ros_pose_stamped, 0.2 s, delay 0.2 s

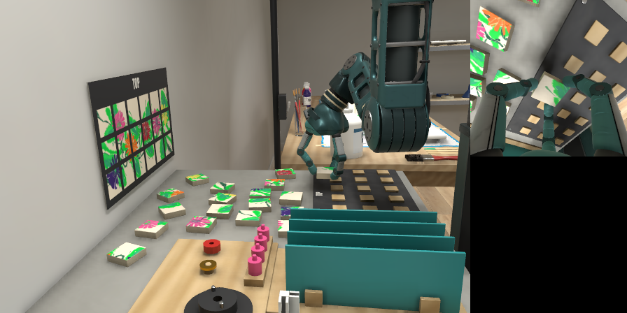R 181 -235 61, 1 -1 -100, -100 0 -1, 49, tips 0 -28 150, 31 18 152, -31 18 152. Base. Camera 206 714 366, 20 -94 -27, -98 -19 -5
pose: {position: {x: 0.1814, y: -0.2348, z: 0.0606}, orientation: {x: -0.706, y: 0.708, z: -0.006, w: 0.002}}
gripper: {position: 0.0494}
thumb: {thumb_x: 0.0000, thumb_y: -0.0284, thumb_z: 0.1503}
index: {index_x: 0.0306, index_y: 0.0176, index_z: 0.1518}
middle: {middle_x: -0.0306, middle_y: 0.0177, middle_z: 0.1517}
base: {forward: 0.0000, left: 0.0000, turn_left: 0.000}

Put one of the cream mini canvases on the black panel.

pose: {position: {x: 0.1572, y: -0.2267, z: 0.0539}, orientation: {x: -0.708, y: 0.706, z: -0.004, w: -0.002}}
gripper: {position: 0.0346}
thumb: {thumb_x: 0.0000, thumb_y: -0.0226, thumb_z: 0.1483}
index: {index_x: 0.0146, index_y: 0.0097, index_z: 0.1459}
middle: {middle_x: -0.0146, middle_y: 0.0097, middle_z: 0.1467}
